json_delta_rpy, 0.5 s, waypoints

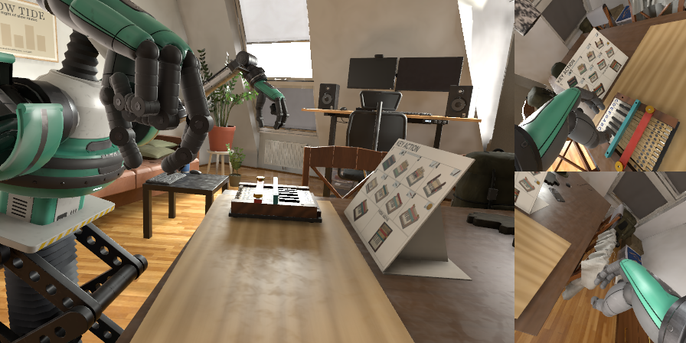R 420 -384 303, 1 0 -100, 100 -1 1, 22, tips 15 28 124, 24 65 125, 6 65 125, -10 40 66, -22 39 59. L 441 413 288, 0 1 -100, -92 39 1, 40, tips 15 -19 124, 24 -74 125, 6 -74 125, -10 -41 66, -21 -40 59. Base. Camera 545 -659 352, -12 97 -20, 99 14 5

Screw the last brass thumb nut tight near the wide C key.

{"right": {"position": {"x": 0.0, "y": 0.5, "z": 0.2}, "rotation": {"roll": 0.2, "pitch": -0.3, "yaw": 0.0}, "grip": 0.24, "thumb": {"thumb_x": -0.3, "thumb_y": -0.2, "thumb_z": 0.0}, "index": {"index_x": 0.0, "index_y": -0.3, "index_z": 0.0}, "ring": {"ring_x": 0.0, "ring_y": 0.0, "ring_z": -0.1}, "little": {"little_x": 0.2, "little_y": -0.1, "little_z": 0.0}}, "left": {"position": {"x": 0.8, "y": -1.2, "z": 1.8}, "rotation": {"roll": -0.2, "pitch": -0.1, "yaw": 0.5}, "thumb": {"thumb_x": -0.4, "thumb_y": 0.5, "thumb_z": 0.0}, "index": {"index_x": -0.2, "index_y": -0.8, "index_z": 0.5}, "middle": {"middle_x": -0.9, "middle_y": 0.2, "middle_z": 0.0}, "ring": {"ring_x": -0.1, "ring_y": 0.0, "ring_z": 0.0}, "little": {"little_x": -0.5, "little_y": 0.0, "little_z": -0.6}}, "base": {"forward": 0.0, "left": 0.1, "turn_left": 0.0}}
